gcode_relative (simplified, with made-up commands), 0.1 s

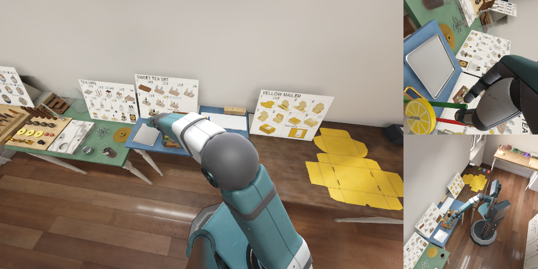R 147 695 191, 45 25 -86, -47 88 1, 6, tips 15 32 125, 15 61 126, 7 44 70. Base. Head 44 57. Camera -10 222 792, 38 38 -84, 70 -71 0

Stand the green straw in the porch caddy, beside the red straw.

G91 G1 X0.7 Y-1.2 Z13.8 A-0.2 B0.2 C-0.2 S5.5
